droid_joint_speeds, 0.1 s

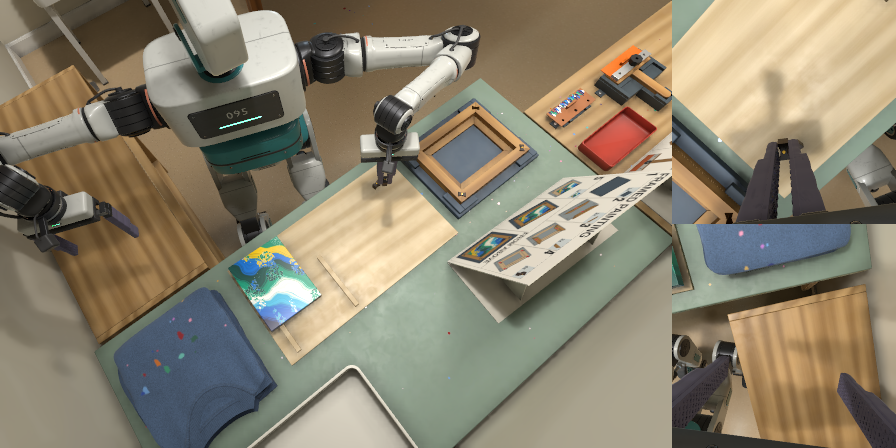R joints 130 80 -96 119 114 -116 44, 310 -370 207, 0 0 -100, 0 -100 0, 128. L joints 91 78 -73 133 -77 102 41, 313 304 105, 1 -1 -100, -27 -96 0, 12. Torso joints 260. Base. Camera 764 84 1027, -37 6 -93, 29 95 -5

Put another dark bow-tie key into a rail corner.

[0.00, 0.00, 0.00, 0.00, 0.00, 0.00, 0.00, 0.00, -0.08, 1.03, 0.11, 0.08, 0.01, -0.01, -1.17, 1.00, 0.000, 0.000, 0.000, 0.00]
